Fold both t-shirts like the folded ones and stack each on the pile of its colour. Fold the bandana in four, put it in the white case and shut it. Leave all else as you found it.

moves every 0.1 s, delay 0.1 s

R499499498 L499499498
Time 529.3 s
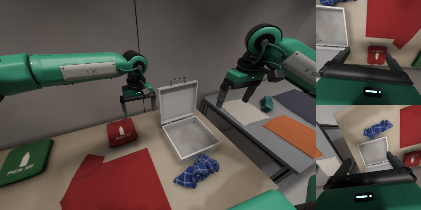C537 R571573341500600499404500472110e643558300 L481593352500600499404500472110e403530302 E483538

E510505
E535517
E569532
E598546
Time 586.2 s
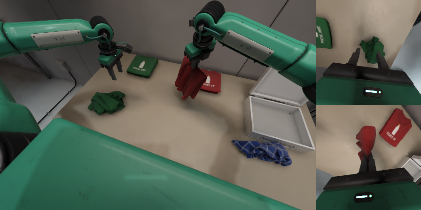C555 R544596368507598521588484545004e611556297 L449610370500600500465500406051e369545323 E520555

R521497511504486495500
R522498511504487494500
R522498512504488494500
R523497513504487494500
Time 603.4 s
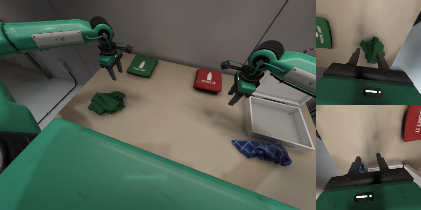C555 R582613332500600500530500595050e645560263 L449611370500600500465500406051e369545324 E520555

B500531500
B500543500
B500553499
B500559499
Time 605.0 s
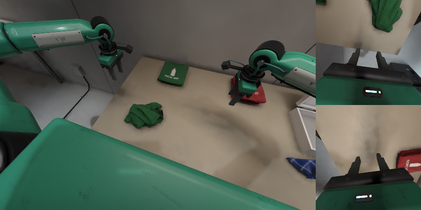C555 R583613332500600499530501595050e645560263 L450611370500600500465500406051e370545324 E520555

hold
hold
hold
hold
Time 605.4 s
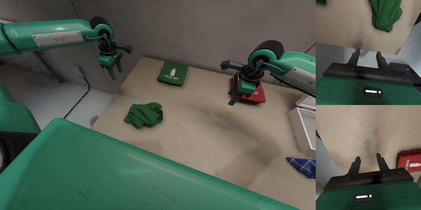C555 R582613332500600499530501595050e645560263 L449611370500600500465500406051e369545323 E520555

R495501498501497502497
R487503497503494503500
R478505496505490505497
R472507495507487507494
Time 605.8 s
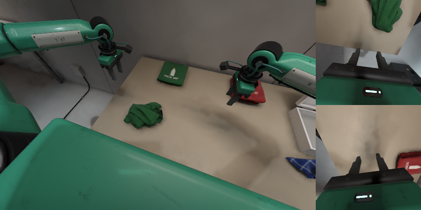C555 R579614332498600501526499597047e645561263 L449611370500600500465500406051e369545324 E520555

R469508494508486507500
R469509494508486507496
R469510494508486507500
R469511494509486506500
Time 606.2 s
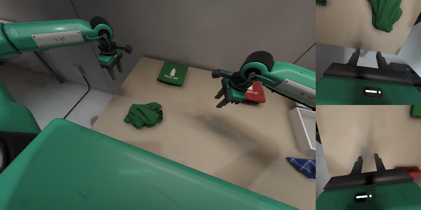C555 R567617330487599510507491599037e644566264 L449611370500600500465500406051e369545324 E520555

R469511494509486506500
R469512494509487506495
R468513494510487506500
R468513493511487505500
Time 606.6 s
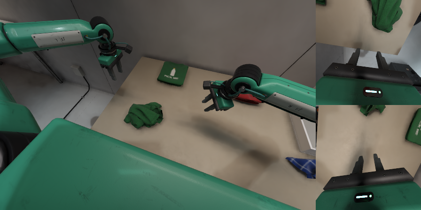C555 R553622328476595519488478597032e643572264 L449611370500600500465500406051e369545324 E520555

R468513493511487505500e493516504
R468513493511487505497e493515504
R468514493512488504500
R467515493512488504500
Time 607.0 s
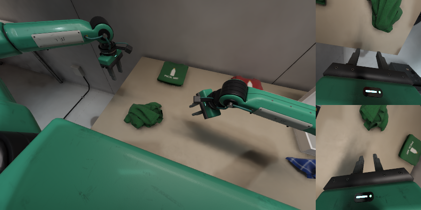C555 R540628326465589528472462588029e640579266 L449611370500600500465500406051e369545324 E520555

R468516493512488504500
R467517493512488504500
R467517492513489503500
R467518492514489503497
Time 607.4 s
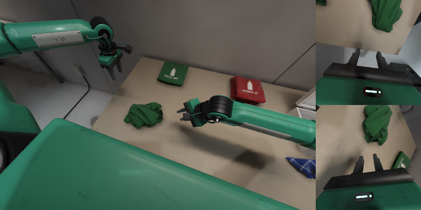C555 R525636324454581536461445574029e636588268 L449611370500600500465500406051e369545324 E520555

R467520492514489503500
R467520492513490503500
R470519492512492502500
R474516493512493502500e485523499
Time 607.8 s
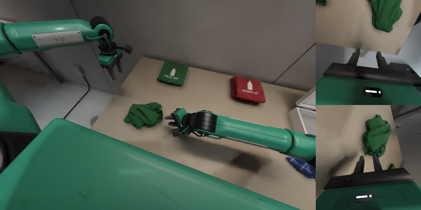C555 R511644321445572543453431555026e629601268 L449611370500600500465500406051e369545324 E520555

R481513495509494501500e489516499
R487508496506496501500e492512498
R493504497e495507499
hold
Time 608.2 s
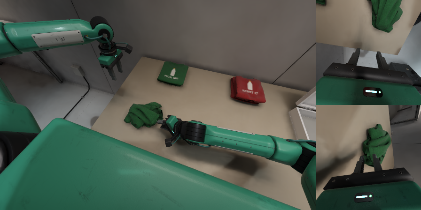C555 R502650320440565547450424541026e624609267 L449611370500600500465500406051e369545324 E520555

R501499499501500500500
R501499499
hold
R500500499
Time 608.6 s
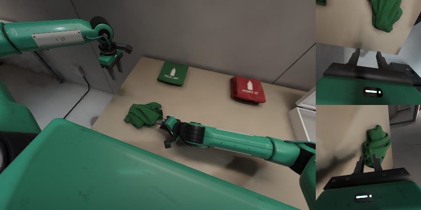C555 R501650320440564548450423539026e623610267 L449611370500600500465500406051e369545324 E520555

R498502501
R494505503
R490509505
R488511507
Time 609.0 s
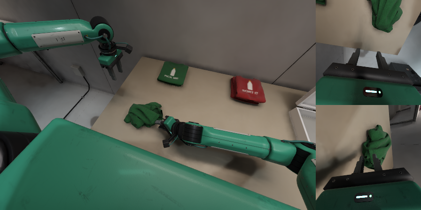C555 R499652321440564548450423539026e622611268 L449611370500600500465500406051e369545324 E520555

R487512509
R488512509500500500500
R488511507
R490510506
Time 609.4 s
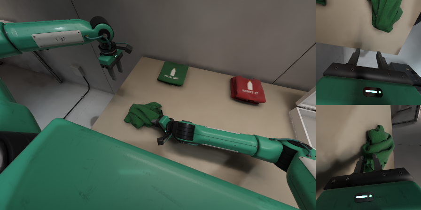C555 R494657325440564547450423540026e616614271 L449611370500600500465500406051e369545324 E520555

R493507504
R496504503
R497501501
hold
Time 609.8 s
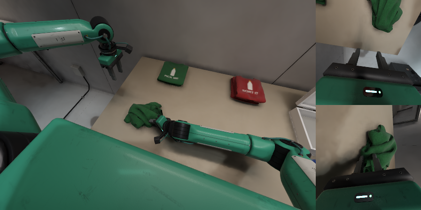C555 R491661327440564547450423540026e612616272 L449611370500600500465500406051e369545324 E520555

hold
R501499499500500500490
hold
hold
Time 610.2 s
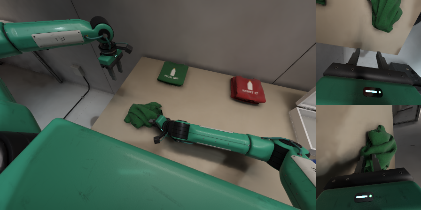C555 R491661327440564547450423540016e612617272 L449611370500600500465500406051e369545324 E520555

hold
R501499499500500500493
hold
R500499498500500500497
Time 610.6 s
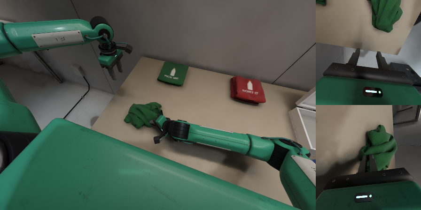C555 R491661327440564547450423540009e612616272 L449611370500600500465500406051e369545324 E520555

hold
R500499499500500500506
hold
hold
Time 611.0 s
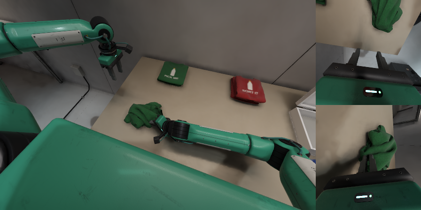C555 R491661327440564547449424540008e612616272 L449611370500600500465500406051e369545324 E520555

R501500499500500500495
hold
hold
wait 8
R500490502
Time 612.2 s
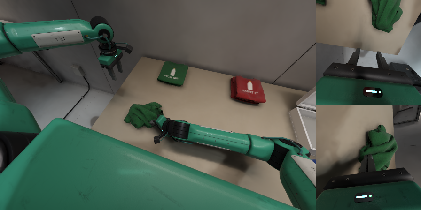C555 R491661327440565547449424540002e612616272 L449611370500600500465500406051e369545324 E520555

R501479505e502486511
R502467509e504477517
R502460512e505473519
R503456513501500501500e505471518
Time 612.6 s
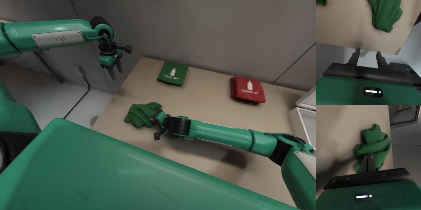C555 R491653330440564547449424540002e613611276 L449611370500600500465500406051e369545324 E520555

R505455513
R507455512501500501500
R508455512501500501500
R509455512501500502500
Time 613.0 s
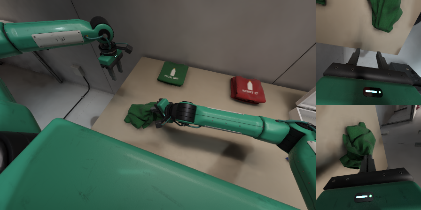C555 R493635335439563548450423539002e616599283 L449611370500600500465500406051e369545324 E520555

R510455511502500502500
R510455510502500503500
R511455510502500503500e510469504
R512455510502500503500
